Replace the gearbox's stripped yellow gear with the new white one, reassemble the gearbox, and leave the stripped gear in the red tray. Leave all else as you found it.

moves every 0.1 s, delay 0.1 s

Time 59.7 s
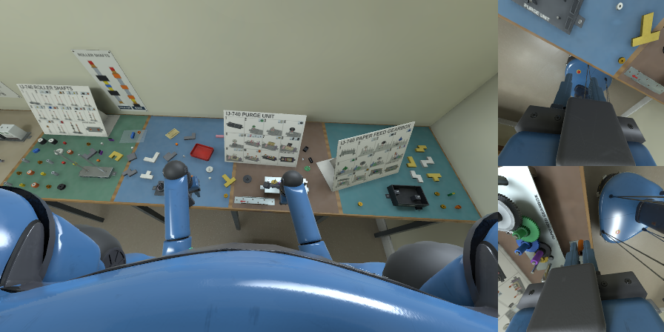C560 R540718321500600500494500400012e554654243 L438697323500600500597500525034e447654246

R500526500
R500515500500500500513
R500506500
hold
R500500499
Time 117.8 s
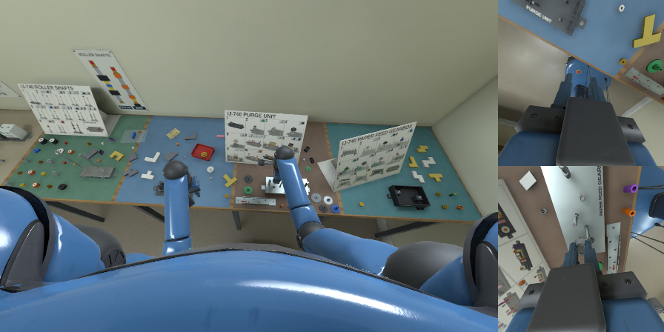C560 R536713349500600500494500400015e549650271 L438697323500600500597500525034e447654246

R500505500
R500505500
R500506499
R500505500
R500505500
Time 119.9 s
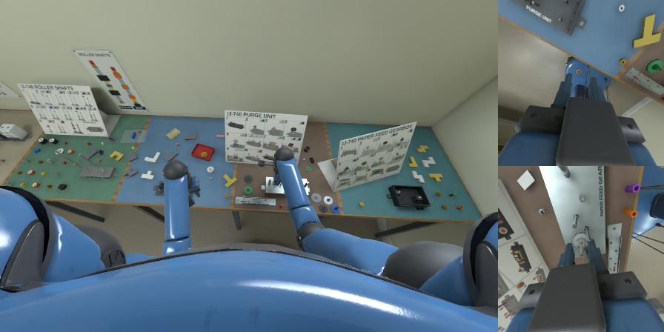C560 R536711349500600500494500400029e550650270 L438697323500600500597500525034e447654246

R509478495
R519489491
R531496485
R540499480
R544500478
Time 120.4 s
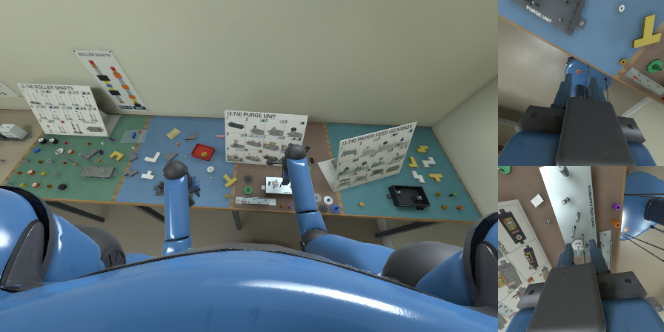C560 R549704343500600500494500400032e553652263 L438697323500600500597500525034e447654245

R544500478
R544500478
R544501478
R544502478
R544504478
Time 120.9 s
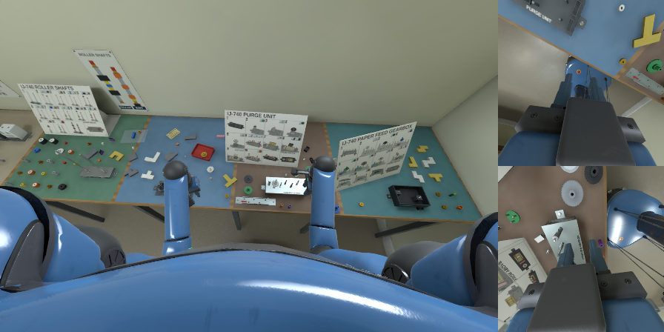C560 R573704330499600500494500400032e556654252 L438697323500600500597500525034e447654246

R543508479
R541514480
R536524482
R530532485
R518531491
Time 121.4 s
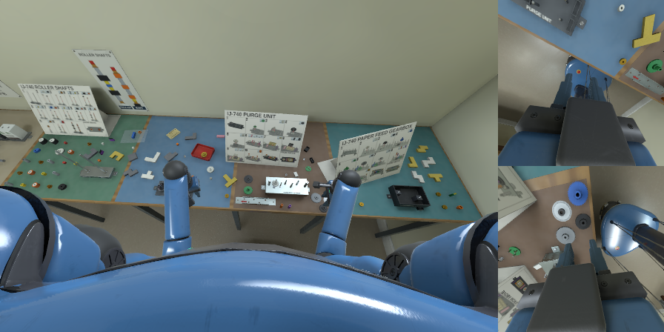C560 R594715320499600500494500400032e557654249 L438697323500600500597500525034e447654246

R508526497
R502515499
hold
hold
hold
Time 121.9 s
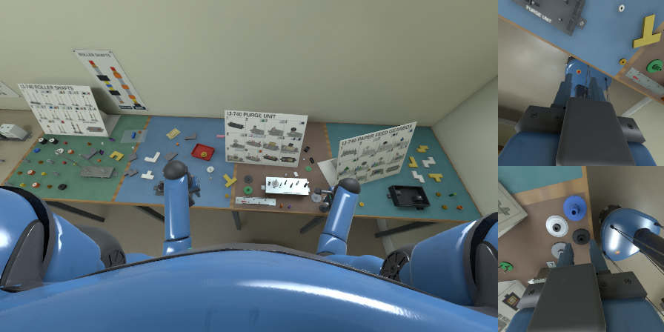C560 R596722318500600500494500400032e558654249 L438697323500600500597500525034e447654246

R501510500
R501521499
R500522499
R500517500
R500509500
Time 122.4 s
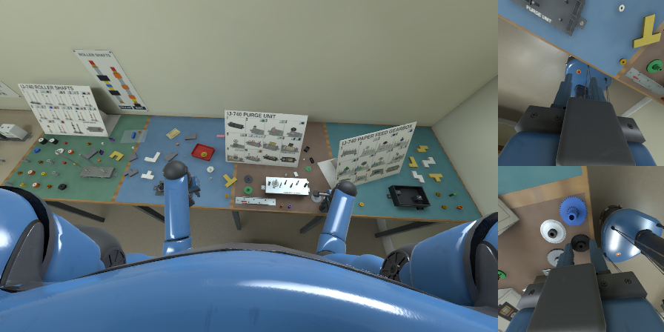C560 R596731318500600500494500400032e558654250 L438697323500600500597500525034e447654245

R500502500
hold
R500499500500500500468
hold
hold
R500500500
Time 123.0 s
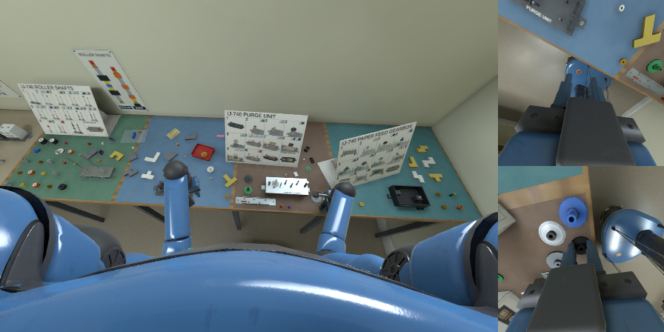C560 R596731318500600500494500400016e558654251 L438697323500600500597500525034e447654246

hold
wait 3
R500493500
R500484500
R500476500
R499471500
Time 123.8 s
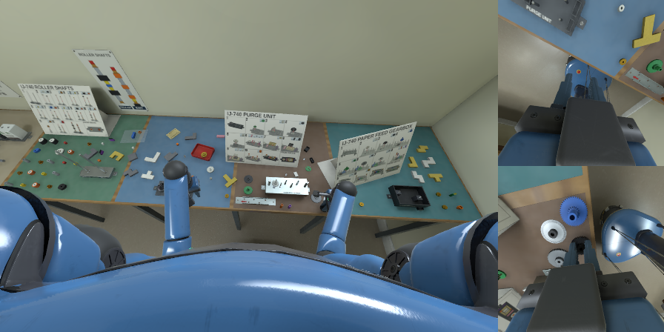C560 R596728318500600500494500400016e558654250 L438697323500600500597500525034e447654245

R494464502
R488459506
R477463511
R467471516
R460480519
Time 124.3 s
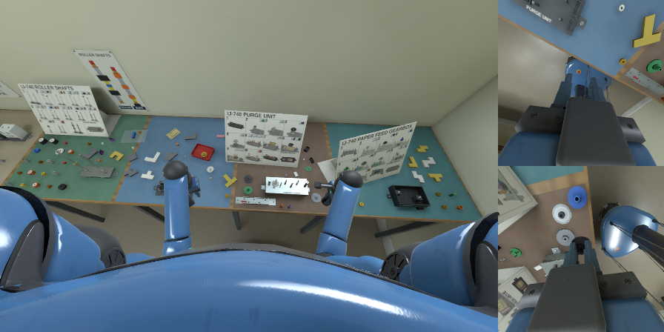C560 R589707322500600500494500400016e557654249 L438697323500600500597500525034e447654246

R457488520
R456494521
R455497521
R455499521
R455500522
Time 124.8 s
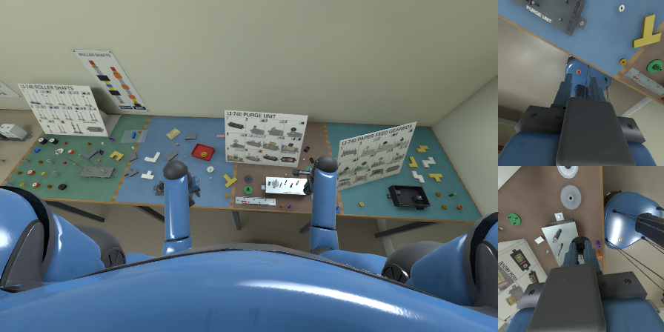C560 R565702333500600500494500400016e555654256 L438697323500600500597500525034e447654246

R455500522
R457500521
R466503516
R476506511
R488506505
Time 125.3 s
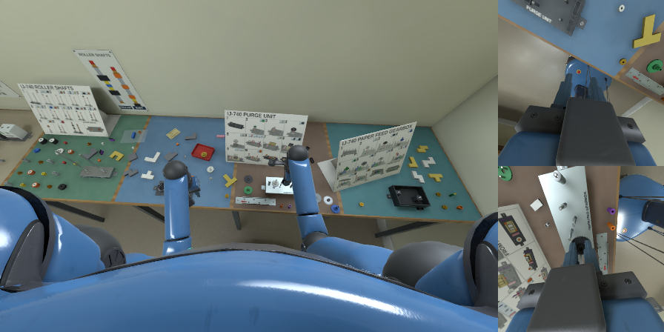C560 R543703344500600500494500400016e552652265 L438697323500600500597500525034e447654245

R497505501
hold
R501501500
hold
hold
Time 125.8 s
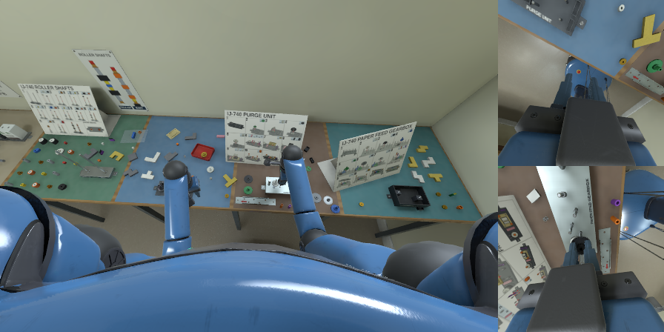C560 R541705345500600500494500400016e551652266 L438697323500600500597500525034e447654246

hold
R500502500
R500504500
R500505500
R500505500
R500505500
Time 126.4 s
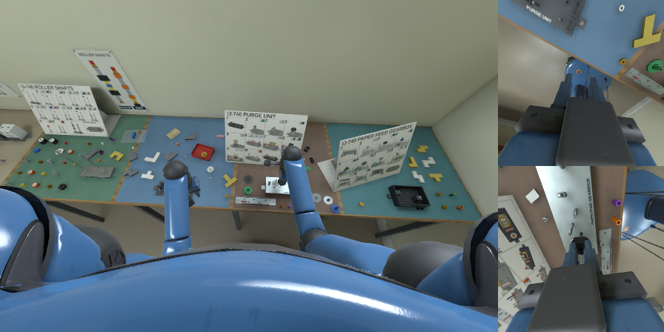C560 R541707345500600500494500400016e551652266 L438697323500600500597500525034e447654246

R500505500
R500506500
R500506500
R500505500
R500505499
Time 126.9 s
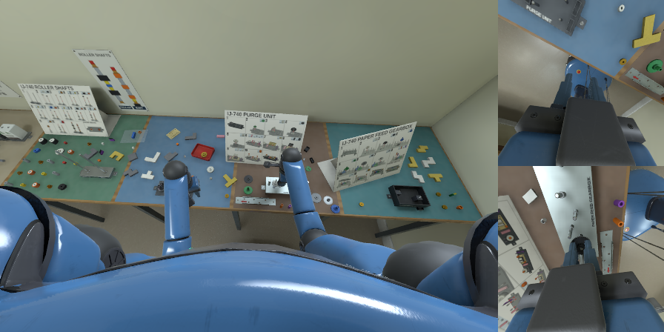C560 R541710345500600500494500400016e551652266 L438697323500600500597500525034e447654246

R500505499
R500505500
R500505500
R500505500
R500505500
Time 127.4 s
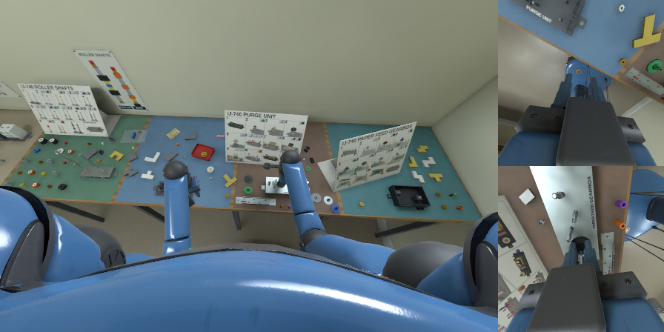C560 R541713345500600500494500400016e551652266 L438697323500600500597500525034e447654246

R500505500
R500505500
R500505500
R500505500
R500506500
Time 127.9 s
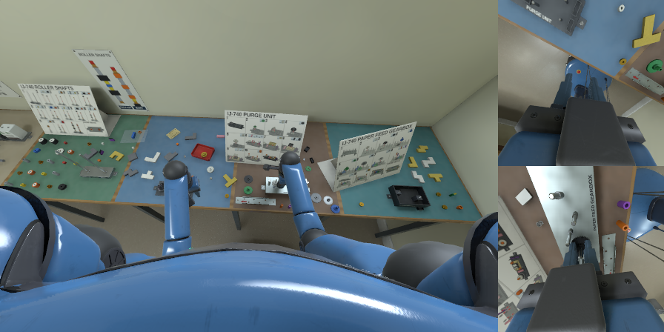C560 R541716345500600500494500400016e551652266 L438697323500600500597500525034e447654246

R500506500
R500504500500500500514
hold
hold
hold
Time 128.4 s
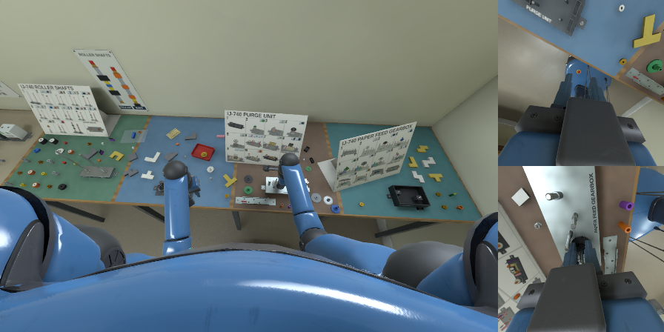C560 R541718345500600500494500400029e551651266 L438697323500600500597500525034e447654246

hold
hold
R500488499
R500476499
R500471500
R502472500500500500497
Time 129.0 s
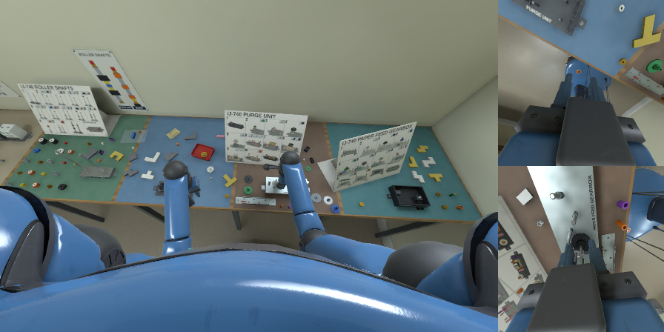C560 R541713345500600500494500400030e551652265 L438697323500600500597500525034e447654245

R510480496
R522490492
R536496487
R545499483
R549500481
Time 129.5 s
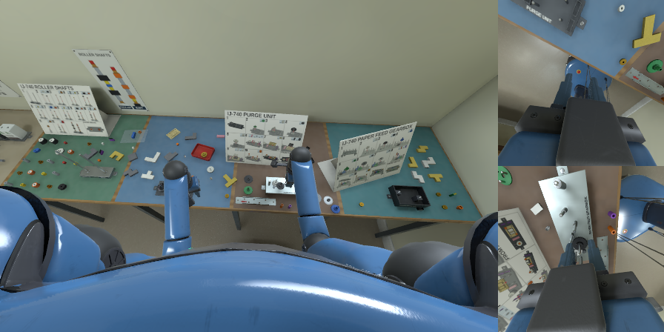C560 R553704340499600500494500400027e555653260 L438697323500600500597500525034e447654245

R550500480
R550500481
R549500482
R549500481
R549501481
